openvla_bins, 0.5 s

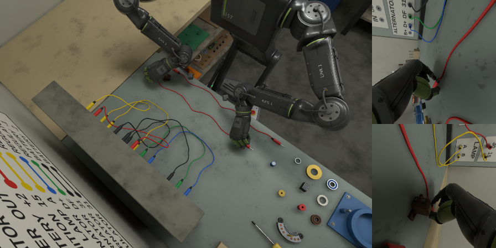R -173 -238 1085, -56 -17 81, -63 72 -28, 10, tips 13 29 124, 15 65 125, 6 43 74, -10 40 66, -22 40 59. L 245 81 935, 52 67 54, 64 -72 28, 10, tips 14 -30 124, 15 -64 125, 7 -44 74, -10 -40 66, -22 -39 60. Base. Camera 922, -5 -37 -93

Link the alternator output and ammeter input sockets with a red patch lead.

128 128 128 128 128 128 0 129 134 128 129 123 128 128 128 128 128 128 128 128 128 128 128 128 128 128 128 128 0 129 119 126 129 136 126 128 128 124 128 128 124 129 128 124 128 128 128
